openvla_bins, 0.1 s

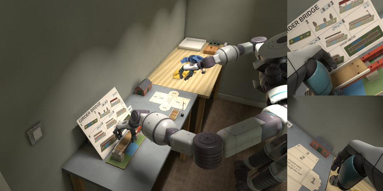R 341 -151 1885, -23 66 71, -89 -45 12, 14, tips 21 41 153, 30 75 154, 5 75 154. L -109 268 1400, 2 84 54, 90 22 -37, 66, tips 21 -15 153, 30 -101 154, 6 -101 154. Camera 1939, -2 -84 -55

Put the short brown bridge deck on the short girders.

128 128 128 128 128 128 30 128 128 128 128 128 128 128 128 128 129 123 126 128 128 128 143 128 128 128 128 128 128 128 128 128
